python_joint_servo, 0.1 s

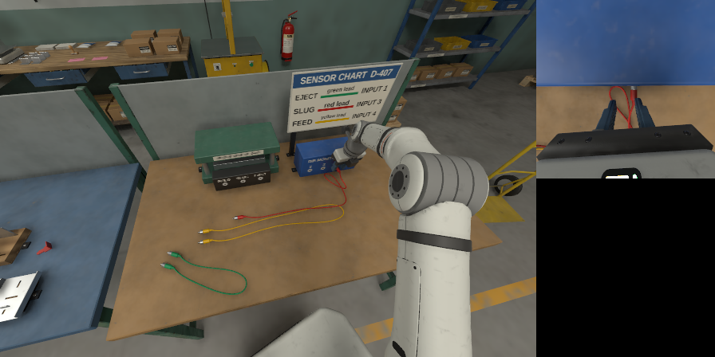R joints -50 52 68 9 48 -32, 507 578 74, 5 25 -97, 98 -22 0, 32. Torso joints 511. Base. Head 61 49. Camera -37 217 679, 32 57 -76, 87 -49 0
arm.servo_j([-0.877, 0.904, 1.179, 0.162, 0.834, -0.566])
arm.gripper.move(0.032)
torso.move(0.511)
base.move(0.000, 0.000, 0.000)
head.move(1.058, 0.862)

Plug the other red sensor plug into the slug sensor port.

arm.servo_j([-0.926, 0.821, 1.308, 0.205, 0.809, -0.722])
head.move(1.057, 0.862)
